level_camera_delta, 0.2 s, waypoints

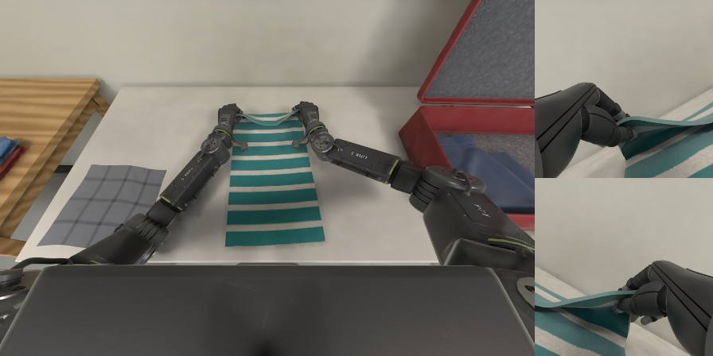R 104 476 552, -32 59 74, -3 -79 61, 0, tips 13 39 105, 20 47 107, 1 45 107, -11 38 102, -23 40 92. L -101 477 543, 26 59 77, 2 79 -62, 0, tips 13 -32 105, 18 -42 106, 3 -45 107, -11 -38 102, -24 -40 92. Base. Head 0 60. Camera 1284, 0 87 50, 100 0 0

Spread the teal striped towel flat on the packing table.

R499502493t503530484i496480491m502489495r500499499l500500500 L499502493500499500500t503469485i498515493m501510495r500500500l500500500 E500500
